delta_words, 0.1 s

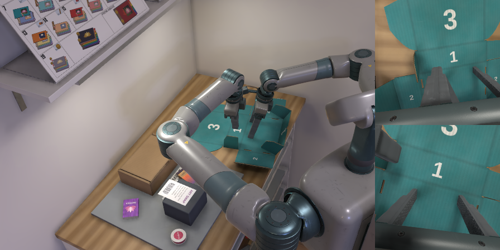R 175 1143 1266, -25 97 5, 19 0 98, 90. L 99 1070 1204, 5 98 17, 30 -17 94, 0. Base. Camera 1161, -6 66 75, 100 9 0

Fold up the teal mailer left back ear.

R right 1 up 15 near 4 tipnear 1 tipright 1 open 1 L left 6 up 1 near 16 tipaway 0 B500500500
